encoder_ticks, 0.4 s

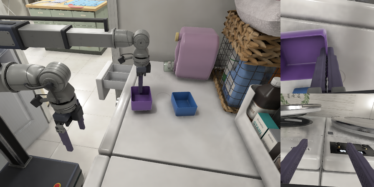R joints -12 55 89 0 -90 12, 580 -59 1042, 0 0 -100, 0 100 0, 80. L joints 6 154 154 0 -90 7, 750 244 1043, 0 0 -100, -22 98 0, 2. Torso joints 789. Camera 846 -382 1513, -12 78 -62, 99 16 2
1915,55,89,2048,1023,2181,80,2116,154,154,2046,1022,2125,2,789

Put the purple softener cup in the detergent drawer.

1915,55,89,2048,1023,2181,80,2163,135,135,2047,1023,2248,0,789
